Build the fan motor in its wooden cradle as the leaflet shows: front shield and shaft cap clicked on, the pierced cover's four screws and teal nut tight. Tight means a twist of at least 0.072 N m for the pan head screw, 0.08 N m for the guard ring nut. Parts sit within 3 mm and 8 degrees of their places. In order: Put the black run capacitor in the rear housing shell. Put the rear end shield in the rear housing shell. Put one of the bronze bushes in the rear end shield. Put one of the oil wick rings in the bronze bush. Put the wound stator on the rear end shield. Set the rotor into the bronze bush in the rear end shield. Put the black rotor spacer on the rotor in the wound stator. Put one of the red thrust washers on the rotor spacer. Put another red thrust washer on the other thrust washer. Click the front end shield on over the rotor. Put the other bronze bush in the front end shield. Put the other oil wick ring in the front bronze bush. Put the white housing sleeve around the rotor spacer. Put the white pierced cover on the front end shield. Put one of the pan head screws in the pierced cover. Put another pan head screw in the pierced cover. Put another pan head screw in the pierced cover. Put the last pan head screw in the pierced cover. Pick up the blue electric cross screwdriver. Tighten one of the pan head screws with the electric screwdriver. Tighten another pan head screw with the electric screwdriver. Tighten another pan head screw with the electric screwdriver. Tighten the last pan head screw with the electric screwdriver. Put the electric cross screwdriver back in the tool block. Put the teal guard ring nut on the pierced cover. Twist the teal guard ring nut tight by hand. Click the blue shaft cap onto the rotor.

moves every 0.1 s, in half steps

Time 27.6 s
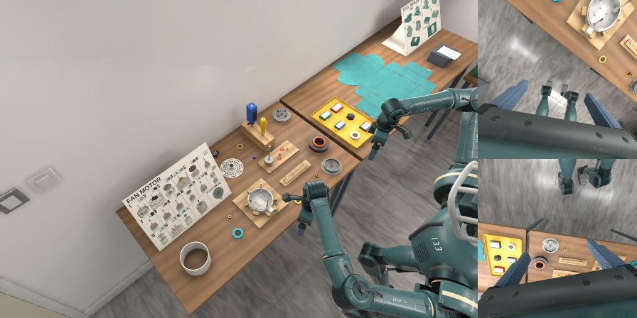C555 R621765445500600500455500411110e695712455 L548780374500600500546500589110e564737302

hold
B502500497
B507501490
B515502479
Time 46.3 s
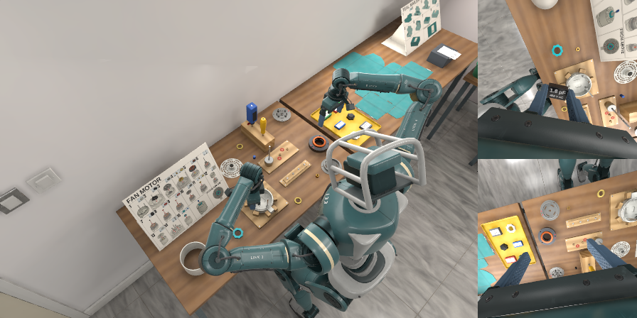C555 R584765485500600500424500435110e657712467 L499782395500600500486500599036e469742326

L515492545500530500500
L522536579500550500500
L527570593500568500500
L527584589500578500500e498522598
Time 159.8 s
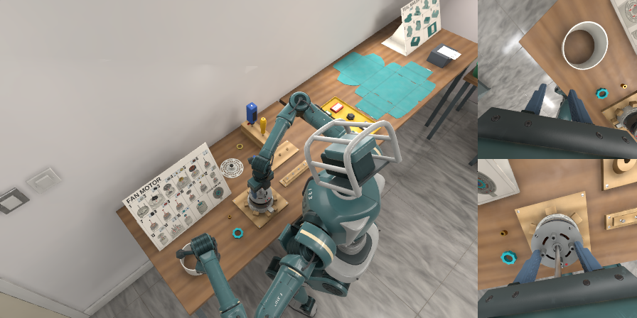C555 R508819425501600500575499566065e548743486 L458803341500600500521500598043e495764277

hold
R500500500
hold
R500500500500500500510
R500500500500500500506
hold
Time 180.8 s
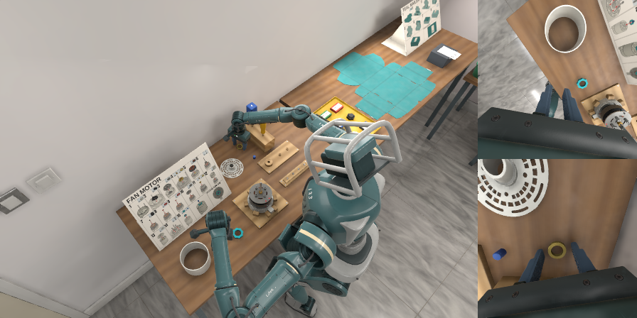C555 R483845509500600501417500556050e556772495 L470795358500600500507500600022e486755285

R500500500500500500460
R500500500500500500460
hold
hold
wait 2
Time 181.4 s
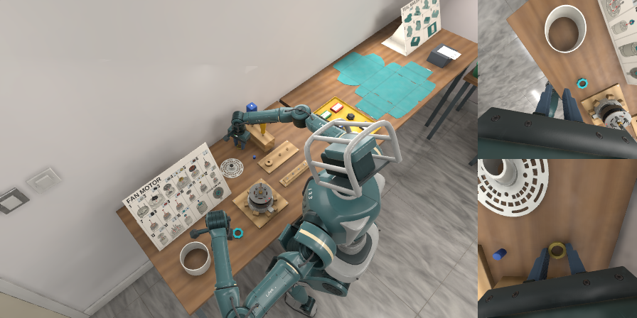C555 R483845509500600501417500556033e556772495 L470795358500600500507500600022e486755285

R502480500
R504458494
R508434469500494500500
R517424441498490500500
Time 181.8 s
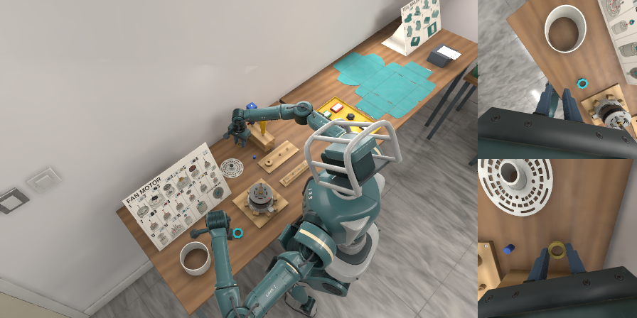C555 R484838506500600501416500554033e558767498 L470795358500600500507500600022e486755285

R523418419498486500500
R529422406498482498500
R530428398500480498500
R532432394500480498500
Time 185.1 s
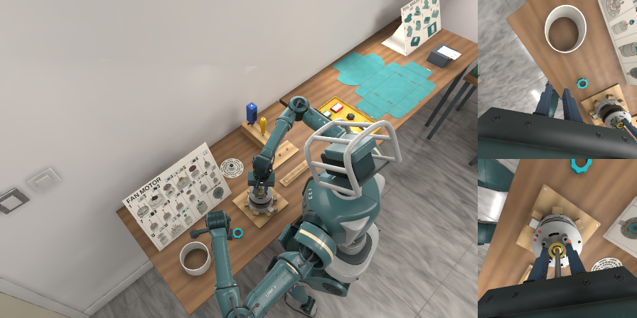C555 R508819425499600501400499506033e549753489 L470795358500600500507500600022e486755285

R500514500
R500510500
hold
hold
R500492500
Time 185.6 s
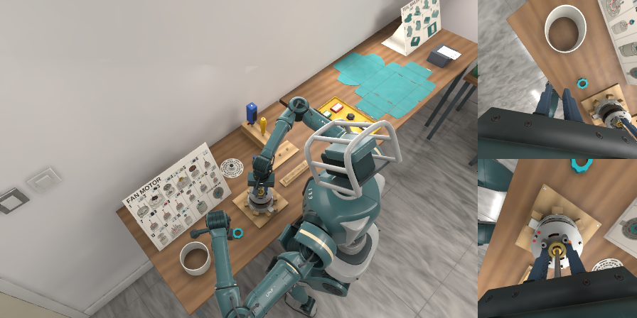C555 R508819425499600500400499506033e548753489 L470795358500600500507500600022e486755285

R500480500e504482502
R500480500
hold
hold
hold
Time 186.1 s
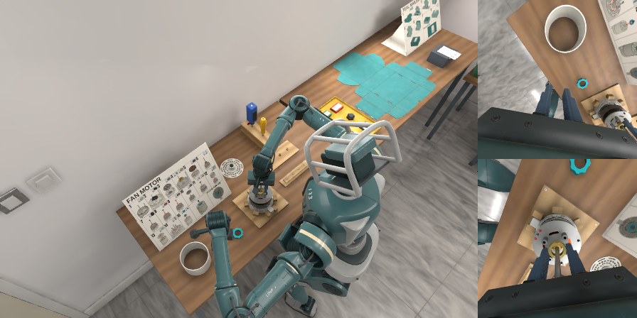C555 R508817426499600501400499506033e549751489 L470795358500600500507500600022e486755285

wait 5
R500506498
R500514498498500502500
R500518500
R500516502
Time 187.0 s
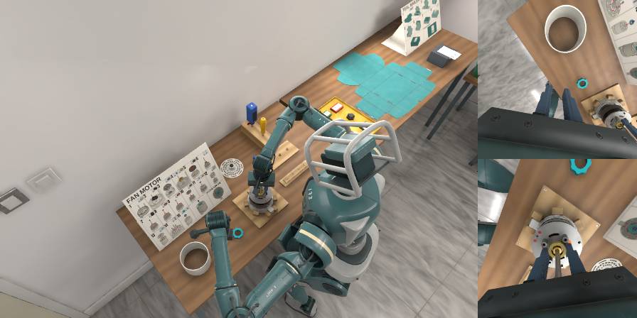C555 R508819425498600500400498506033e549752489 L470795358500600500507500600022e486755285

R500510500
hold
hold
hold
R500500500500500500510
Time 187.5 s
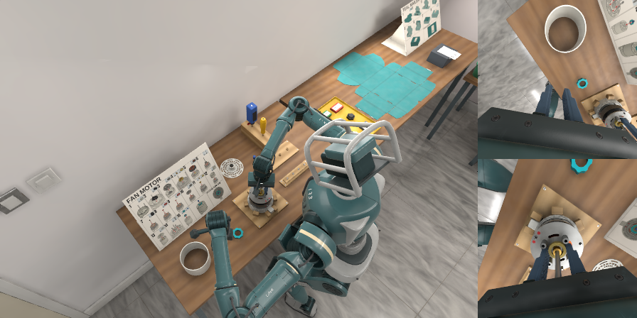C555 R508820425498600500400498506033e549753489 L470795358500600500507500600022e486755285

R500500500500500500505
hold
hold
hold
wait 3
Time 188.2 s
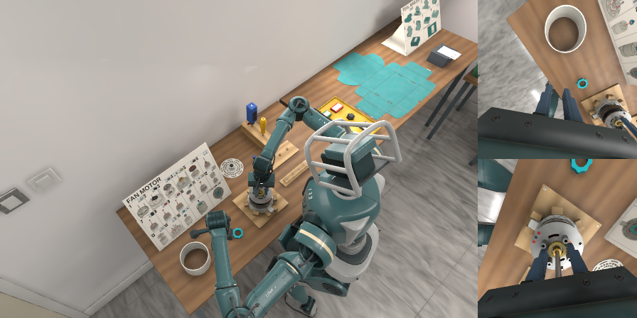C555 R508820425498600500400498506038e549753489 L470795358500600500507500600022e486755285

R500480500 L484512509500502500500
R500452500 L465524518500506500500
R500418500 L442536529500514500500
R502396502 L426542536500520500500
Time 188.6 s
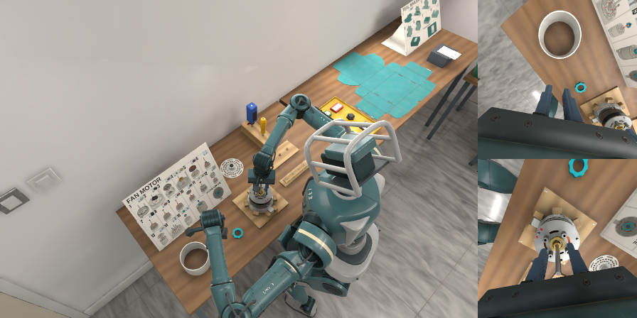C555 R508811425498600500400498506038e550749489 L463799361500600500512500599022e483754289

R513386513 L416550541500524500500e461486550
R526394531 L416556541500524502500e461484556
R550424561 L430562536500522502500e467494550
R571460586500500498500 L449564525500518502500
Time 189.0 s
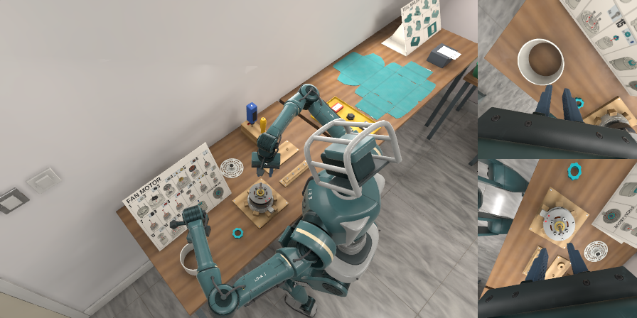C555 R514790432498600500400498506038e559739494 L447811369501600500528500596022e475752300

R584482601 L473554514
R586490605e624514565 L490540505
R586498605e631520555 L500522500
R584502603e635528542 L500508500
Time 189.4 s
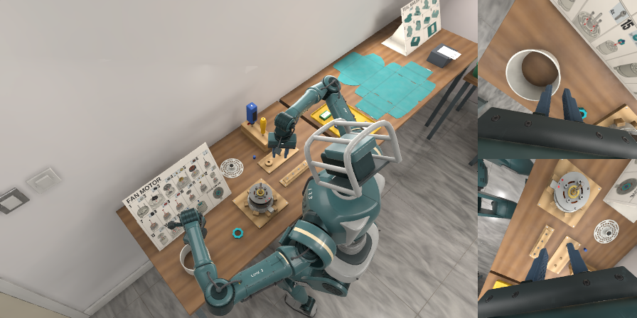C555 R531787454498600500400498506038e584742508 L443820371500600500532500595022e473753302

R586508605e638538528
R584512603502500496500e637540516
R582520600e632542503
R575526594
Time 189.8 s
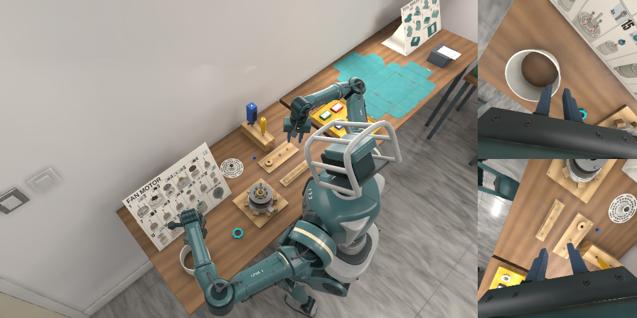C555 R546788473499600500400499506038e613750511 L443820371500600500532500595022e473754302

R556532571
R535532544
R515522519
hold
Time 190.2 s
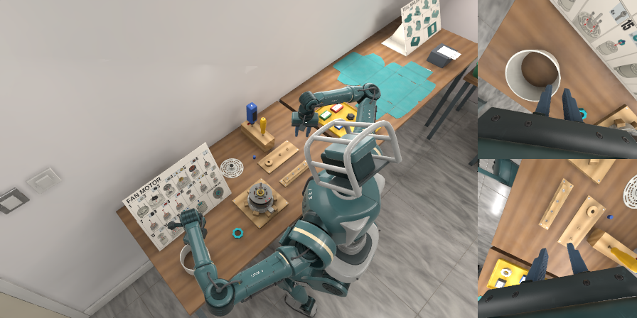C555 R557794486500600500400500506038e627756509 L443820371500600500532500595022e473754302

hold
R500500500500500500500
hold
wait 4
L500518504500502500500
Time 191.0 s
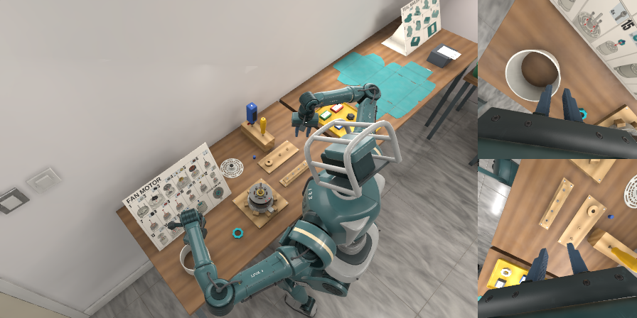C555 R557794486500600500400500506038e627756509 L443820371500600500532500595022e473754302

L498536506
L498542504
L500536502
L500524500
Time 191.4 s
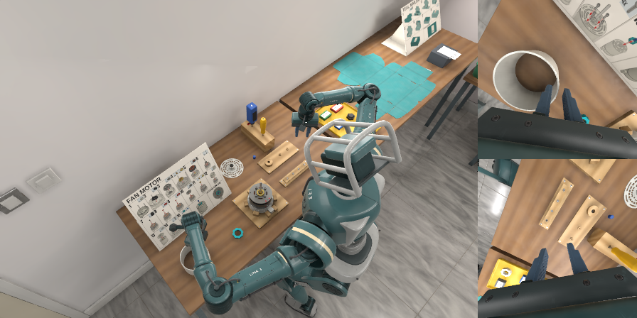C555 R557794486500600500400500506038e627756509 L443828372500600500533500594022e472756304

L500512500
L500504500
hold
L500500500500500500479
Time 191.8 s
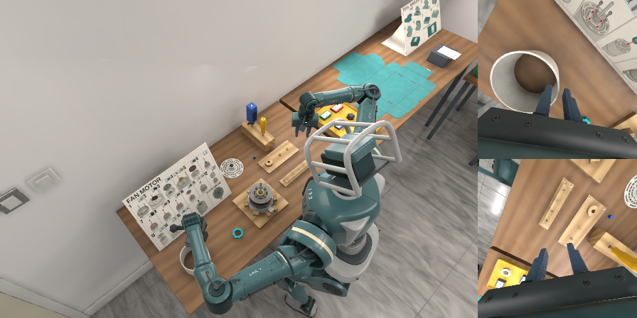C555 R557794486500600500400500506038e627756509 L443829372500600500533500594022e471756304

hold
hold
hold
hold
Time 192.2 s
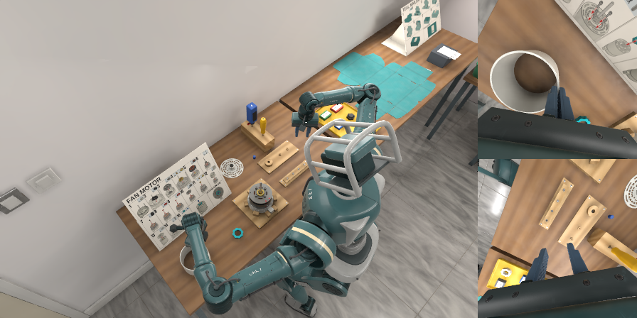C555 R557794486500600500400500506038e627756509 L443829372500600500533500595003e471756304

hold
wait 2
L502480502
L506456506
L525432523500502500500
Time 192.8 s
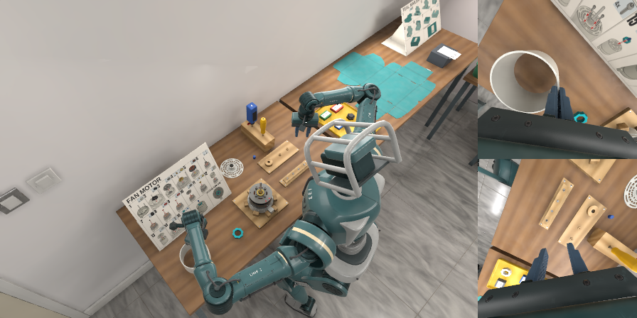C555 R557794486500600500400500506038e627756509 L444823373500600500533500594002e472755304

L545422544
L564420561500504500500e490462531
L574422570500506498500e487456545
L578428574500506498500
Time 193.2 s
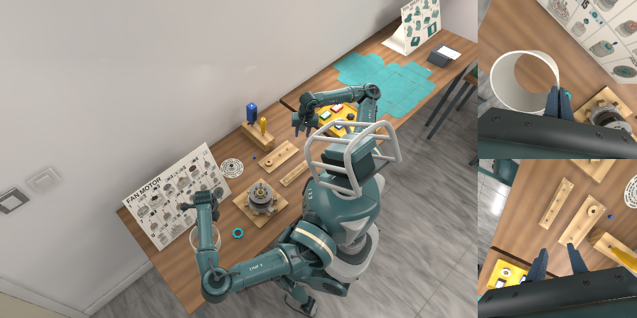C555 R557794486500600500400500506038e627756509 L456808384500600500535500594002e470748310

L581432578500506500500
L583436579500506500500
L585438579500506500500e493452581
L585440579500506498500e499448586
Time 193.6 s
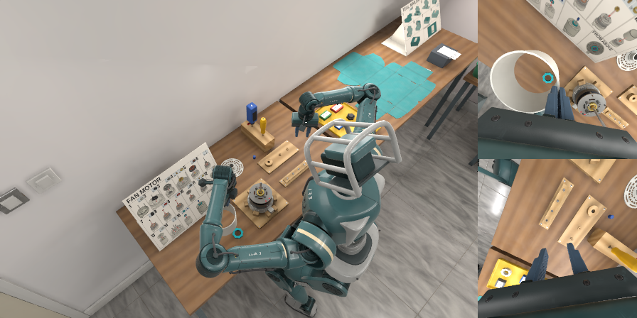C555 R557794486500600500400500506038e627756509 L474794400500600500539500592002e467739325

L585442581500508498500e505450590
L587444581500508500500e511454596
L589446583500506500500e520456597
L587448583502506500500e527458597
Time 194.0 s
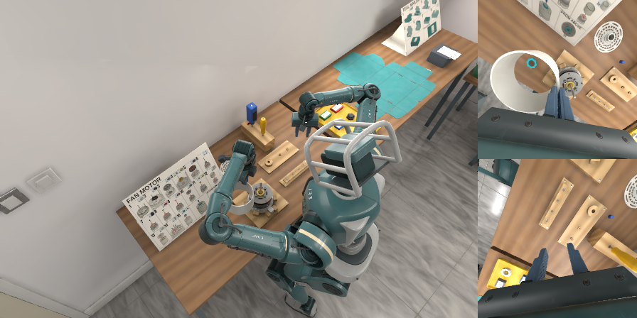C555 R557794486500600500400500506038e627756509 L494781419500600499544501590002e470729345

L587452583502506500500e536462598
L591458585500506500500e544466600
L587476579500504498500e547474595
L564526561
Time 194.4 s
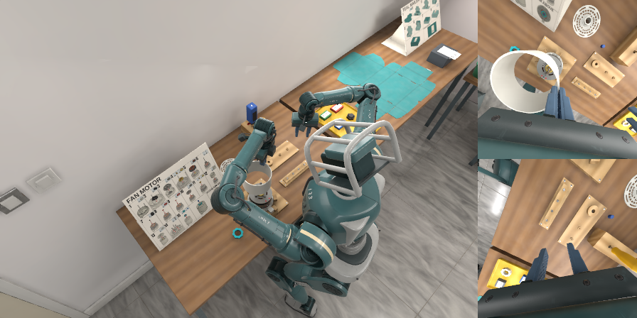C555 R557794486500600500400500506038e627756509 L511774434500600499547501588002e479721366

L534578534502502500500
L511608513
L502608504
L500588500
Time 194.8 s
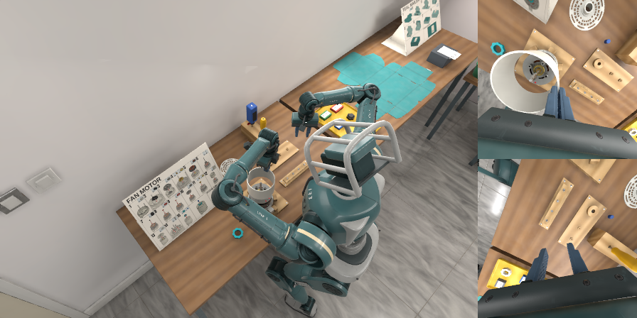C555 R557794486500600500400500506038e627756509 L516796439500600500548500588002e478729374

L500556498e494520508
L500528498e500506504
hold
hold
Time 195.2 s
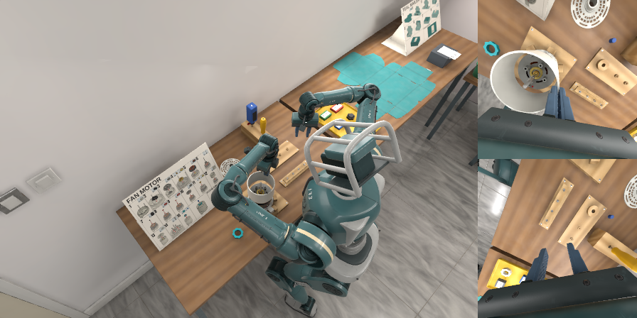C555 R557794486500600500400500506038e627756509 L516801439500600500548500588002e477732375

hold
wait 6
L498508500498500500500
L498520498
L500542498
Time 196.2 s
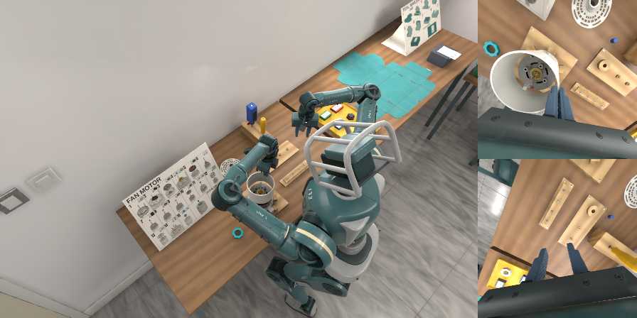C555 R557794486500600500400500506038e627756509 L515802439500600499548501588002e477733376

L500556500500500502500
L500558500
L500548500
L500528500
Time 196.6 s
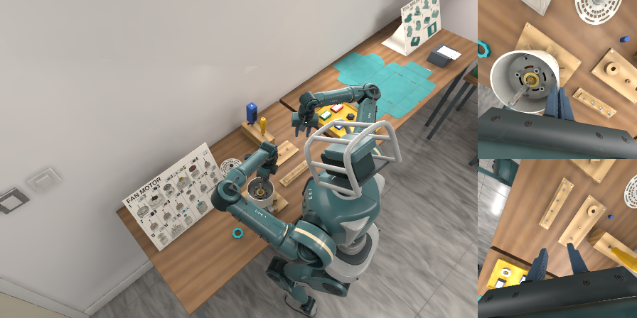C555 R557794486500600500400500506038e627756509 L515814438500600499548501588002e476738378

L500510500
hold
hold
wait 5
L500502500
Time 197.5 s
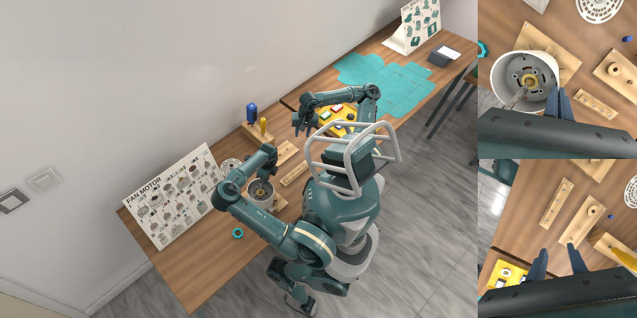C555 R557794486500600500400500506038e627756509 L515816438499600499548501588002e476739378

L500506500
L500510500
L500512500
L500512500
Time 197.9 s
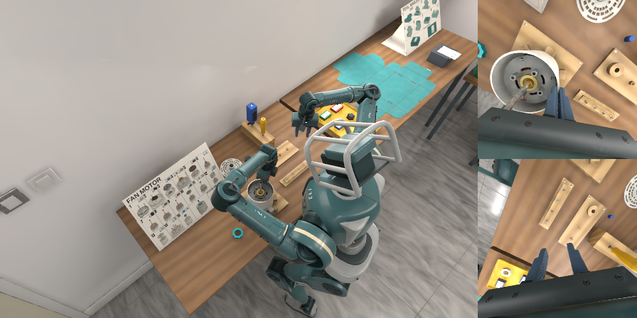C555 R557794486500600500400500506038e627756509 L515818439500600499548501588002e476740379

L500512500
L500500500
hold
hold
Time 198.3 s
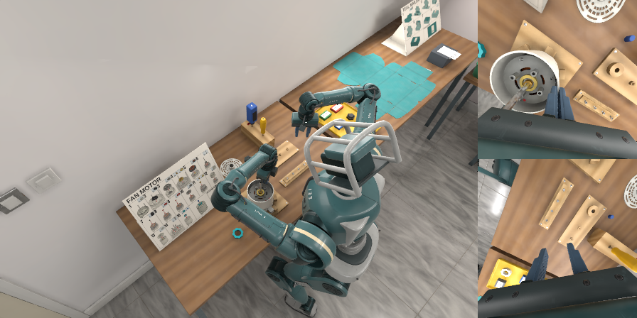C555 R557794486500600500400500506038e627756509 L515818439500600499548501588002e476740379

hold
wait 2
L500488498
L500478498
L500480500
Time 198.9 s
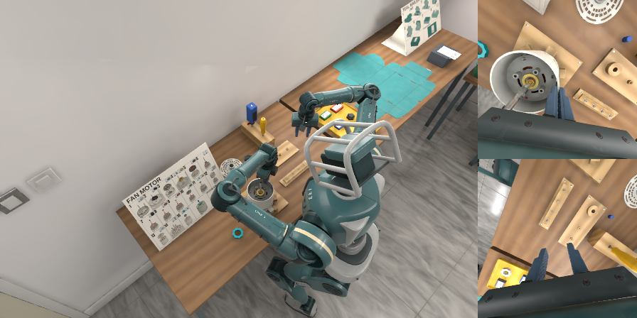C555 R557794486500600500400500506038e627756509 L515815438499600499548501588002e476739378

hold
hold
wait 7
L502504500
L502508500
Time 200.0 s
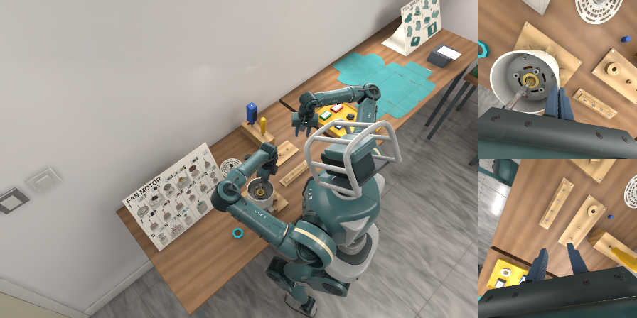C555 R557794486500600500400500506038e627756509 L515815438499600499548501588002e476739378

L500512500500500502500
L500512500
L502512500
L500512500
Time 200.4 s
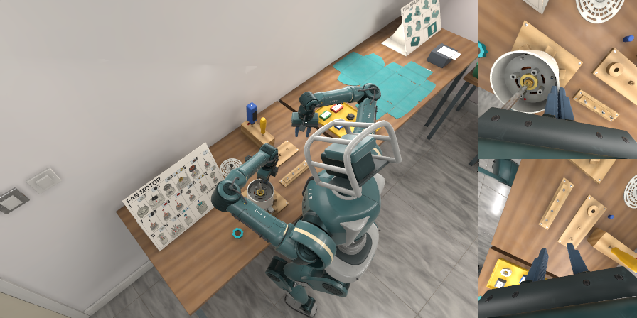C555 R557794486500600500400500506038e627756509 L516817438499600499548501588002e476740379

L500512500
L500510500
L500506500
hold
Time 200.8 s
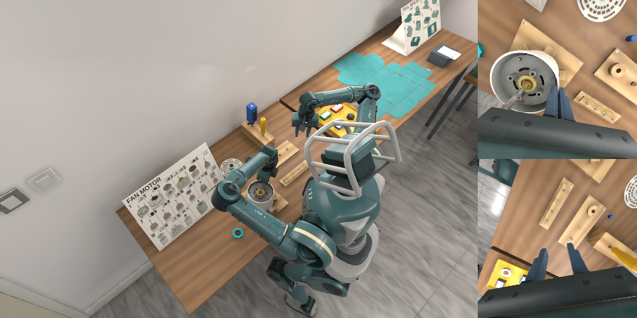C555 R557794486500600500400500506038e627756509 L516819439499600499548501588002e476741379

hold
L500500500
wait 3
L500500500500500500510
L500500500500500500507
hold
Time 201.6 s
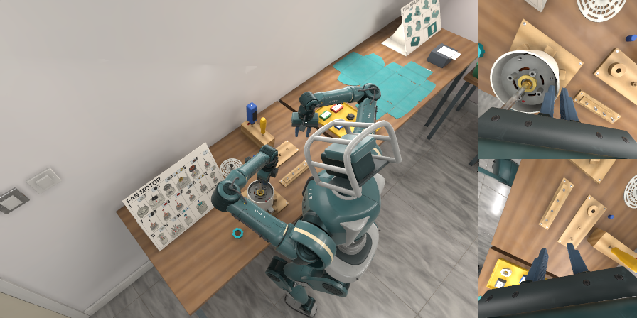C555 R557794486500600500400500506038e627756509 L516819439499600499548501588011e476741379

hold
hold
hold
R478508497500498500508 L500480500
R454518495500494500500 L500456500
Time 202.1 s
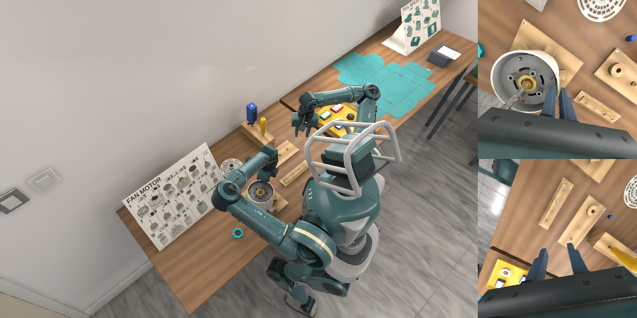C555 R556795486500600500400500506040e626756510 L516818439499600499548501588009e476740379

R425528490500490500500 L498422500
R405534489500486500500 L498398496
R393536486500482500500 L489390479
R387536486500480500500 L475402455
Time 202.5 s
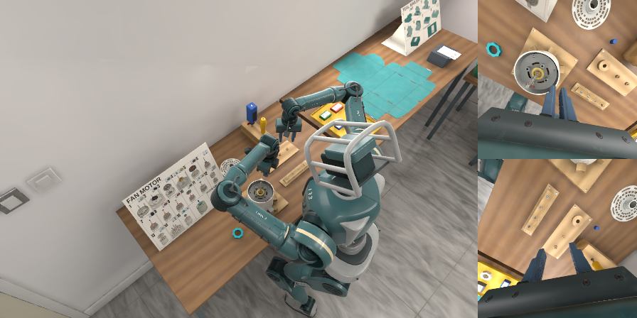C555 R537802483501600500400501496046e606755513 L515798437499600499548501588009e477731373

R385536486502480502500e389500492 L458434424e477470407
R385538486502478502500 L444464399e469486384
R385536486500476502500 L435482385e466504366
R385538486500476502500 L435490383500500498500e476516363
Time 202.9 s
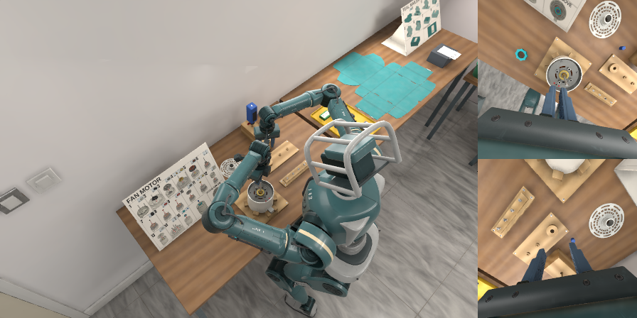C555 R513810480501600500402501480046e583756510 L504788418499600500548501588009e471728351

R387538486500478502500 L435496381e486526359
R387540486500478502500 L435500381e498534360
R389542488500480502500 L435502381e510542363
R391548488502480502500 L435506379e522550365
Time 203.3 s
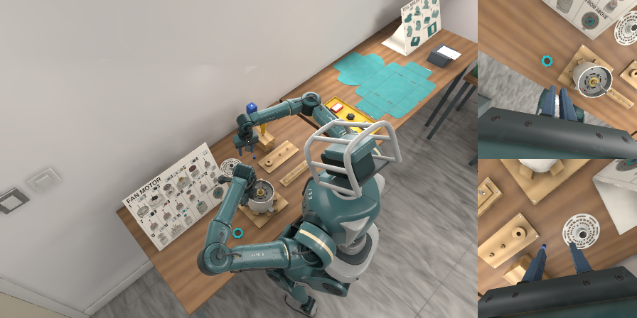C555 R489818477501600499406500465046e561760500 L490787394500600501548499588009e470735320

R405554489502484502500 L435510381e535554372
R423558492500488502500 L435514383
R454554497500492502500 L437518385
R480542499 L442526391
